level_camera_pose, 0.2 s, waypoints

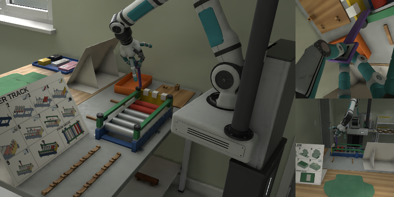R -15 499 1468, 35 84 41, -89 18 41, 1, tips 0 -8 146, 111 -36 131, 5 7 147, -6 7 147, -111 -36 130. Base. Camera 756, 3 42 91, 100 -7 0
R496625617535584541411518541001t500500500i500500500m500500500r500500500l500500500 B500500500

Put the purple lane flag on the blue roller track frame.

R472625589536585538411520541025t500530476i501500499m483476477r517477478
